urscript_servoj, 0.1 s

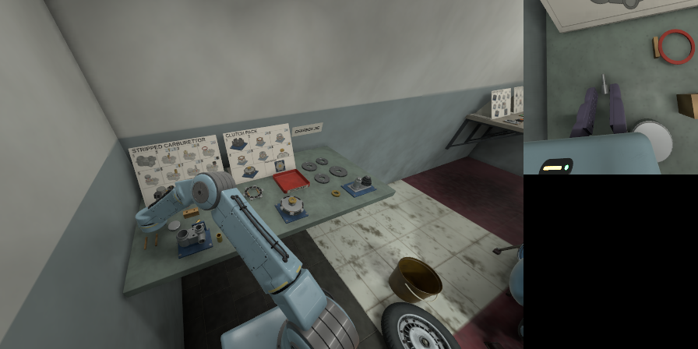R joints -18 61 33 79 -115 49 -89, 692 373 828, 71 6 -70, 8 -100 0, 19. Torso joints 465. Camera 21 151 1468, 74 -31 -60, -38 -92 0
servoj([-0.3154, 1.0690, 0.5769, 1.3868, -2.0110, 0.8545, -1.5448])
rq_move(186)
set_torso([0.465])

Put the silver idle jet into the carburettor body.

servoj([-0.3238, 1.0782, 0.5717, 1.3808, -2.0144, 0.8571, -1.5397])
